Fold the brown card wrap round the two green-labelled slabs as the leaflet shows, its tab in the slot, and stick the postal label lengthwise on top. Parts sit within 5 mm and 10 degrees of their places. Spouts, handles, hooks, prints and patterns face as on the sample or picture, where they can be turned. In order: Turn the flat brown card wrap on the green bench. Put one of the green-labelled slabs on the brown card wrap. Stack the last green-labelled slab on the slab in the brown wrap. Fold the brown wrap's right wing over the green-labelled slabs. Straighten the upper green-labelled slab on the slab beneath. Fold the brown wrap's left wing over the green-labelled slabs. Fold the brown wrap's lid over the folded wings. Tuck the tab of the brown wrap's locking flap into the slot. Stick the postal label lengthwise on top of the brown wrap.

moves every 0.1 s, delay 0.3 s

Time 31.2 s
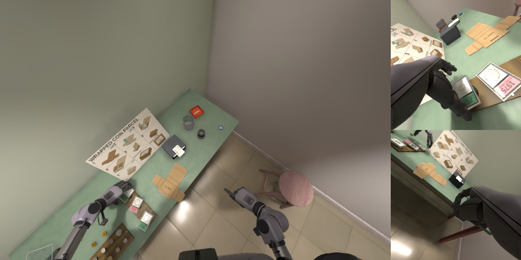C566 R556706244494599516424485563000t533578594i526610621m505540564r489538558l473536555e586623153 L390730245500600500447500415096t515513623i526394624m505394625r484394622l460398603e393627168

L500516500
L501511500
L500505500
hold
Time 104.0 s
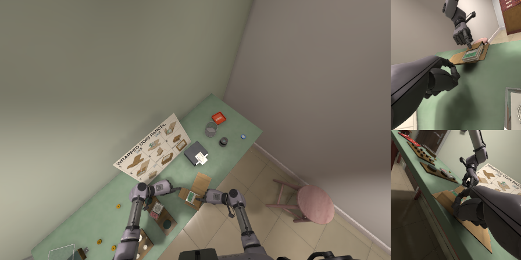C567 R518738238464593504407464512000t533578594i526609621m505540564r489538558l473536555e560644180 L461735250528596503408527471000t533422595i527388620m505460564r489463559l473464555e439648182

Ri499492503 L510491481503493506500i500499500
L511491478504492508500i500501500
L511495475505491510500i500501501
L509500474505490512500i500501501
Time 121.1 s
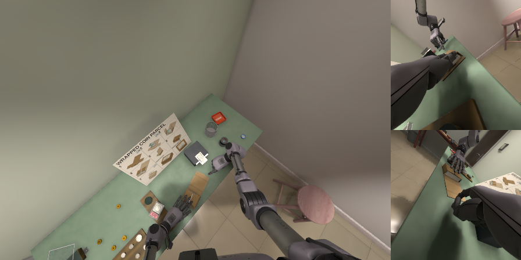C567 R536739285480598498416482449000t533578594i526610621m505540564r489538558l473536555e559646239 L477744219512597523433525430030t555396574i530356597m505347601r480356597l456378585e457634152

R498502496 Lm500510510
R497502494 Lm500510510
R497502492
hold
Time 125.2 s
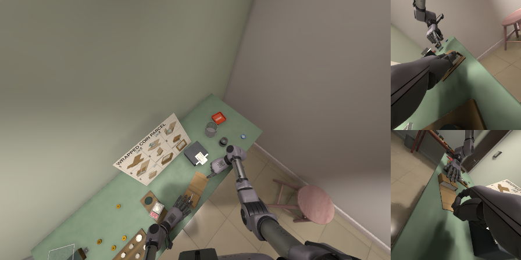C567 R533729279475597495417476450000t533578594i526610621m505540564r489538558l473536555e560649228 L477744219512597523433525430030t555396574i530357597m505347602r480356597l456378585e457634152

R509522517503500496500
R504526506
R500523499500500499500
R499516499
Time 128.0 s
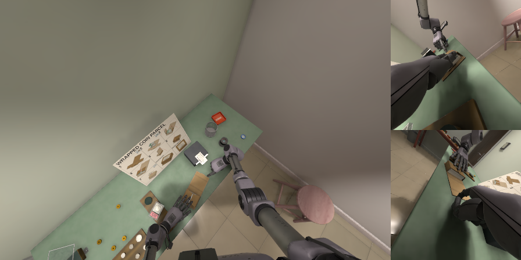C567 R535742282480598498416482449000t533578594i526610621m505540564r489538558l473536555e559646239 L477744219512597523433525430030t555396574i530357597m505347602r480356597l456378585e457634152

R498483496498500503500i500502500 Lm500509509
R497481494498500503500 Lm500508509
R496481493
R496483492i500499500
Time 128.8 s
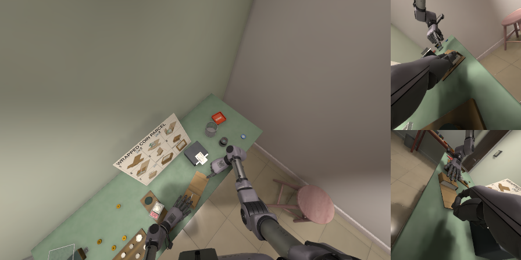C567 R533729278475597495417476450000t533578594i526610622m505540564r489538558l473536555e560649227 L477744219512597523433525430030t555396574i530357597m505346602r480356597l456378585e457634152

R501501502 Lm500509508
R507508512502500498500
R512516521503500495500 Lm500510509
R509522516503500495500 Lm500510510
R503525506
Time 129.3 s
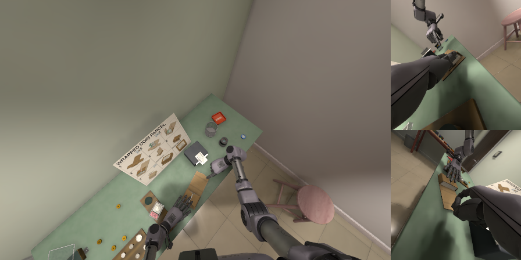C567 R533729279476597495417477450000t533578594i526610621m505540564r489538558l473536555e560649229 L477744219512597523433525430030t555396574i530356597m505346601r480356597l456378585e457634152

R500523499
R499517498
R498509497 Lm500511511
R498503496
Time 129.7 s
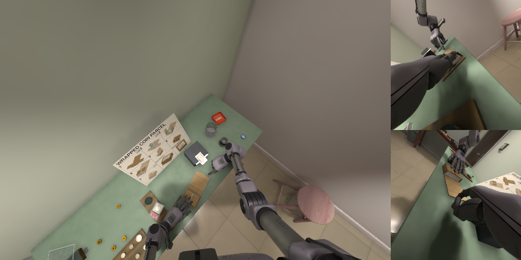C567 R536739285481598498416482449000t533578594i526610621m505540564r489538558l473536555e559646240 L477744219512597523433525430030t555396574i530357597m505347601r480356597l456378585e457634152

R496502493
R495502491
R496502492
R499501495
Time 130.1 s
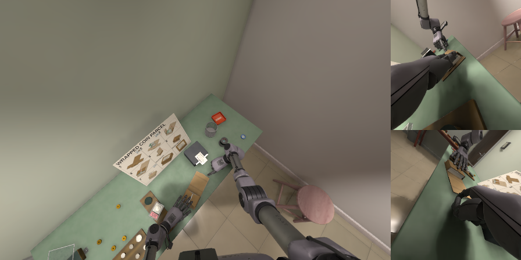C567 R536742284480598498416482449000t533578594i526610621m505540564r489538558l473536555e559645241 L478744219512597523433525430029t555396574i530357597m505347602r480356597l456378585e457634152

R500498497
R500495498i500501500
R502495501
R503497504i500502499
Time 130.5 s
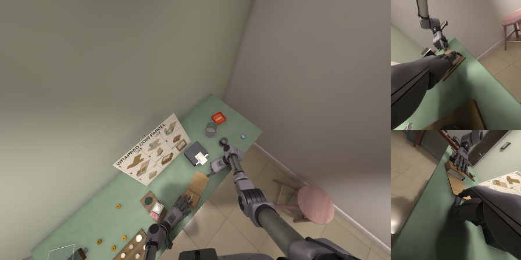C567 R535742282480598498416482449000t533578594i526610622m505540564r489538558l473536555e558646238 L477744219512597523433525430029t555396574i530357597m505347602r480356597l456378585e457634152

R504501506 Li499505505
R503503506
R502505503
R500506500i500499500
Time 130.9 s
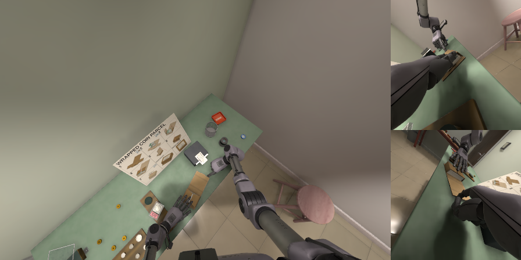C567 R536740283481598499416483449000t533578594i526610621m505540564r489538558l473536555e559646239 L478744219512597523433525430029t555396574i530357597m505347602r480356597l456378585e457634152

R499504498 Lm500510511
R498502496
R497502493i500498501
R496501492i500498501
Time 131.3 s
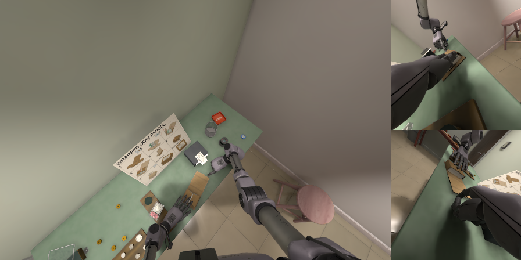C567 R536742284480598498416482449000t533578594i527611620m505540564r489538558l473536555e559645242 L478744219512597523433525430029t555396574i530357597m505347602r480356597l456378585e457634152

R496502492i500498501
R498501496i500499501 Lm500511511
R499498497500500500500
R499494497499500501500i500501500
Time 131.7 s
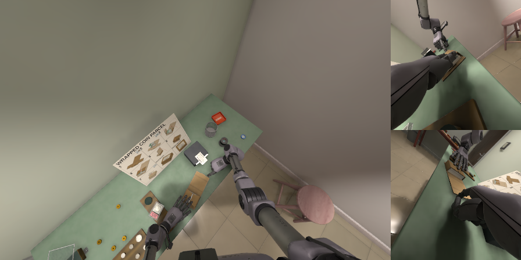C567 R535742282480598498416482449000t533578594i526609621m505540564r489538558l473536555e558646239 L477744219512597523433525430030t555396574i530357597m505347602r480356597l456378585e457634152

R499489497499500502500
R499485497499500502500 Lm500511510
R498483495498500503500i500503499
R497482493498500503500 Lm500510509
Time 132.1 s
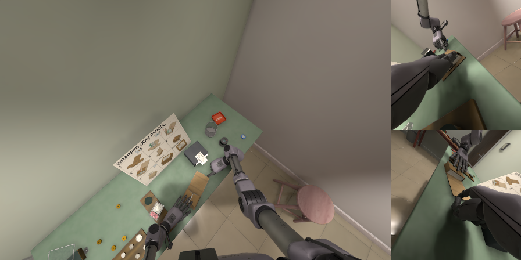C567 R535740282479598497416480450000t533578594i526608622m505540564r489538558l473536555e559647237 L477744219512597523433525430029t555396574i530357597m505347603r480356597l456378585e457634152

R496482491i500504499 Li499504504
R496483491i500504498 Lm500509509
R497491494i500504498
R498498496 Li499504505
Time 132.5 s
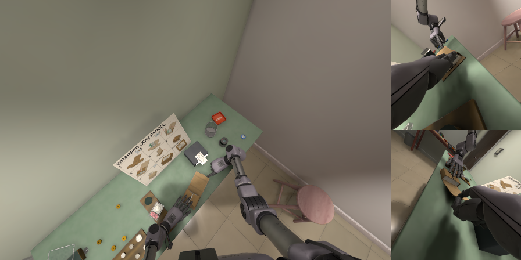C567 R534732280475597496416477450000t533578594i526608622m505540564r489538558l473536555e560649229 L478744219512597523433525430029t555396574i530357597m505347602r480356597l456378585e457634152

Ri501506498
R499501498i501507498
R499500498i501507497
R497496494500501501500i501507497
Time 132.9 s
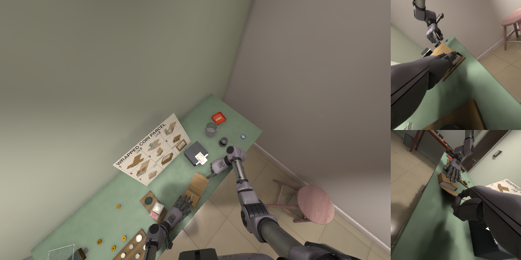C567 R533729278475597496416476450000t533578594i526607622m505540564r489538558l473536555e560649226 L477744219512597523433525430030t555396574i530357597m505347602r480356597l456378585e457634152

R496491490500503501500 L500506497
R495486486500504500500 L501506497
R493484484500504500500 L502506497
R494487485500504500500
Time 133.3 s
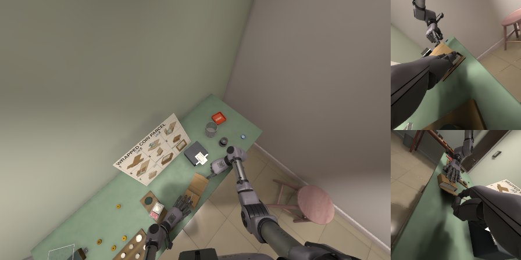C567 R532727277474597496416475451000t533578594i526610621m505540564r489538558l473536555e561650222 L477744219512597523433525430030t555396574i530357597m505347602r480356597l456378585e457634152

R496491490500503500500i500502499 L501506496
R498496495i500501500
L501506497m500509509
Ri500499500
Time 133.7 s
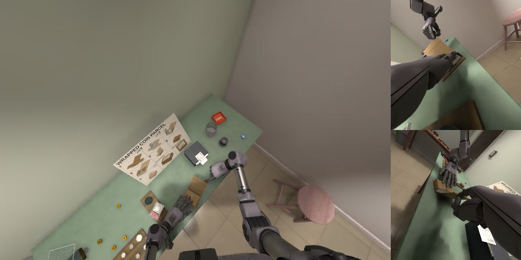C567 R530721271474597497413476457000t533578594i527613620m505540564r489538558l473536555e561650212 L478744219512597523433525430029t555396574i530357597m505347602r480356597l456378585e457634152

Ri500501499 Lm500508509
Ri500500499 Li499504504
R501499498500501500500i500501500
R498495492500502501500i500500501 L502506497m500507508
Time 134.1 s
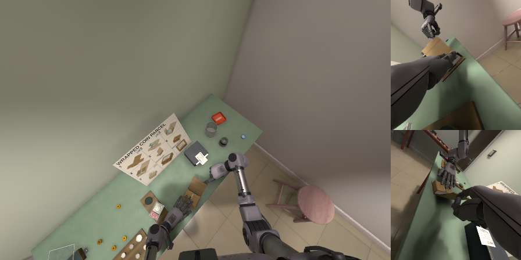C567 R529720271474597497413475457000t533578594i527612621m505540564r489538558l473536555e560650212 L478744219512597523434525430029t555396574i530357597m505347602r480356597l456378585e458634152

R494491485500504501500 L502506496m500509509
R490489479500505501500 L503506496m500510510
R489490477500505500500i500500499 L503506496m500511511
R491493482500504500500i500499499 L503506496m500509509
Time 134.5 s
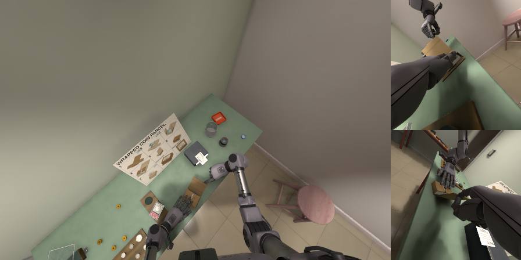C567 R529719269473596498412475459000t533578594i527611622m505540564r489538558l473536555e560650207 L478744219512597523434525430030t555396574i530357597m505346602r480356597l456378585e458634151

R495496489i500501499
hold
R500500499i500502499 Lm499508508
Ri500502499 Lm499507506
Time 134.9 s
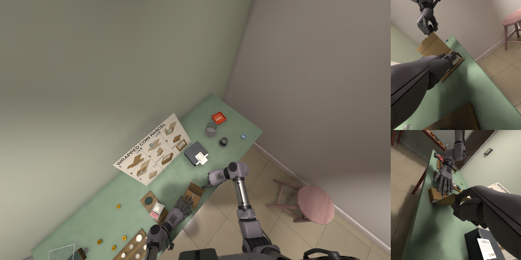C567 R524715261473596500410475465000t533578594i526608622m505540564r489538558l473536555e557649197 L479744218512597523434525429029t555396574i530357597m505347603r480356597l456378585e458634151

Li500503503
R500500499i500501500
R497499493500502501500 L500506497m499508508
R493499486500504501500i500501500 Li499504505m499507508
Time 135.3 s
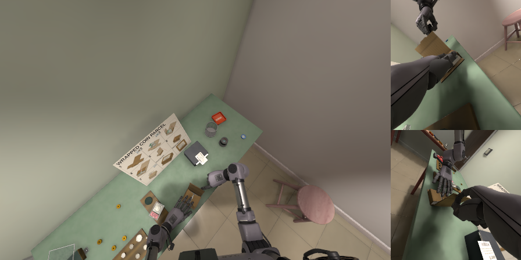C567 R524715260473596500410475465000t533578594i526609621m505540564r489538558l473536555e557649197 L479744218512597523434525429029t555396574i530357597m505347602r480356597l456378585e458634151

R490500477499507503500i500502499 L499506498
R488502471498509506500i500502499 L498506499m499509509
R490506469496511509500 L498505499m499509509
R492509469495513512500 L498505499
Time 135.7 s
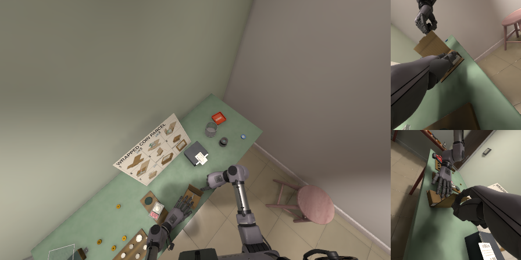C567 R522715256472596501409473469000t533578594i526609621m505540564r489538558l473536555e555647190 L479744218512597522433525430030t555396574i530356596m505346601r480356597l456378585e458634151

R493512470496513513500i500501500 L498505499
R493516469497513513500 L498504500
R493518472497511512500i500501500 L498503500m499509509
R494520474497509510500 L498502500
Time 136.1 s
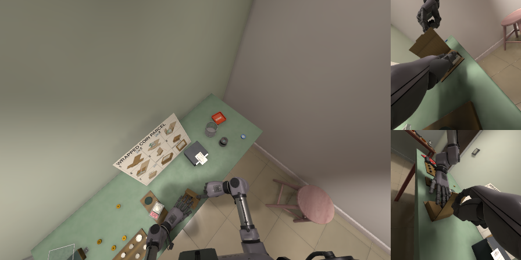C567 R517717244458591501410459487000t533578594i527610621m505540564r489538558l473536555e561644179 L478744219512597522433525430030t555396574i530356596m505346601r480356597l456378585e458634152

R495520481498507505500 L499501500m499509509
R496520487498505501500i500499501 L499500500m499509509
R498516493498503498500 L499501501
R500511497498501497500 L499501501
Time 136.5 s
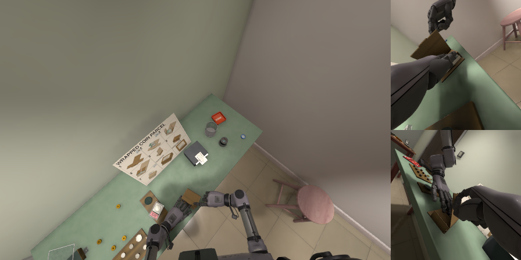C567 R514725233445583505417445503000t533578594i527612620m505540564r489538558l473536555e564642176 L478744219512597522432524430029t555396574i530357598m505347602r480356597l456378585e459633151

R500506499i500497501
Li500502502m499506507
Ri500496501 Li500501501
Ri499495502 Lm499505505
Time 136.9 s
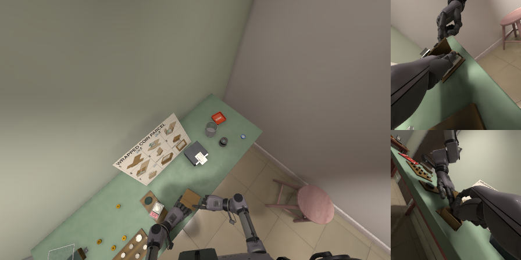C567 R513731230447585505416447508000t533578594i527615620m505540564r489538558l473536555e563643177 L478743219511597521432523430027t555396574i530359599m505349604r480356597l456378585e460633151

Ri499494502 Li500501500m499504504
Ri499493503 L499501500i500500499m499503503
Ri499493502 L499498498497499501500m499505505
Ri499493502 L497496495i500502502
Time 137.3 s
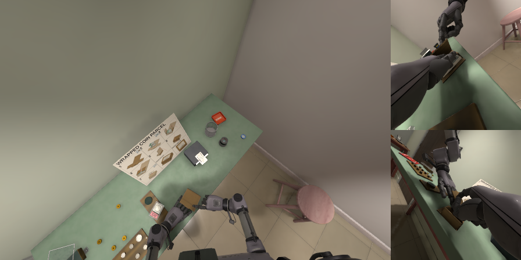C567 R513731230447585505416447507000t533578594i527613620m505540564r489538558l473536555e563643177 L478743219511597521432523430028t555396574i530359599m505349604r480356597l456378585e460633151

L495496492498499500500r500501501
L493498488r500501501
L493500487m499500500r500499500
Ri500495502 L494501488i500498499m499499499
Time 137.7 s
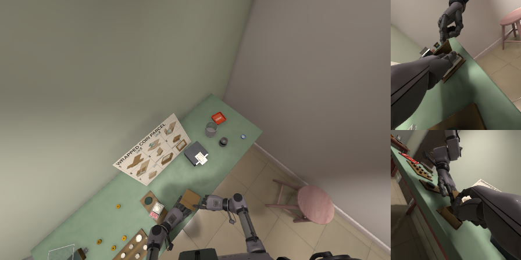C567 R513731230447585505416447507000t533578594i526609621m505540564r489538558l473536555e563643176 L477741217511598519433521429026t555396574i530359599m505351607r480356598l456378585e460631149

L493500487m499498498
R500502500i500496502 L490500483i500498498m499500500
R500504500500500499500i500497501 L488498479i500499499m500498498
R500508500500500497500i500498501 L488491478m500497497
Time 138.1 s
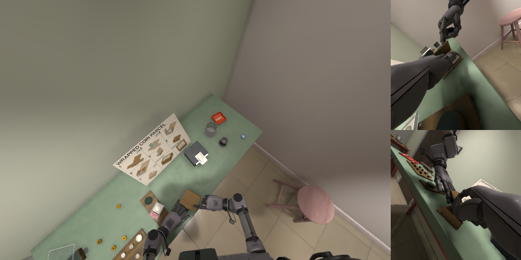C567 R513731230447585505416447507000t533578594i526608622m505540564r489538558l473536555e563643177 L474741211511598519433521429028t555396574i530358598m505350606r480355598l456378585e456630146

R500512500500500495500 L491484483499500499500m500497497
R501515500499500494500 L499479499495500496500m500499498
R501516500499500494500i500497501 L507476517492500492500m500499499
R501514501500500495500i500498500 L514477531489499489500m500500499
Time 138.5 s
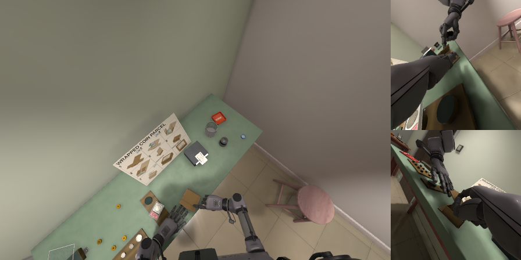C567 R514734230450586504414450507000t533578594i526609622m505540564r489538558l473536555e562643178 L470738203511598518433521429030t555396574i530357597m505347603r480355598l456378585e451624140

R500510500500500497500 L518479536486499488500
R500505500500501498500 L519480539485499487500
L519482538486499487500
L518486538486499487500
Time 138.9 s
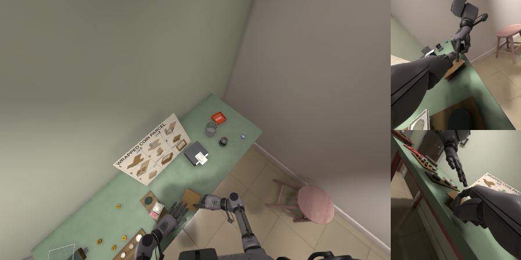C567 R514739230455589504411455508000t533578594i527612620m505540564r489538558l473536555e560644180 L475728213525597503436519425030t555396574i530357597m505347602r480355598l456378585e456626142

L520491539486499487500
L520499537486499488500
Ri499494503 L520504535487499488500
Ri499493503 L514505524491500492500
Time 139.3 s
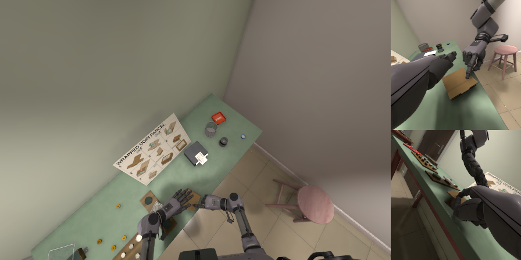C567 R514739230455589504411455508000t533578594i527613620m505540564r489538558l473536555e560644180 L484722228543589484440514421030t555396574i530357597m505347602r480355598l456378585e461636155

Ri499492503 L507503512496500496500
Ri499491504 L503502504
Ri499490504 L501501502500499499500
L500500500
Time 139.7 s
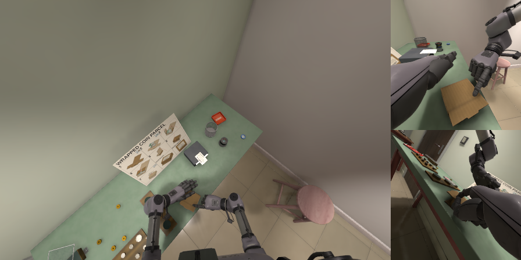C567 R514739230455589504411455508000t533578594i527613620m505540564r489538558l473536555e560644180 L491723238553580472442510419030t555396574i530357597m505347602r480355598l456378585e462643169

R500503500500500498500 L499500500500500500500
hold
Lt511507504i499505505m500502502
Ri499490503 Lt523532521i498515515m500513512r501505505l500501502
Ri499489504 Lt513562538i497524520m500529519r502516514l501505506
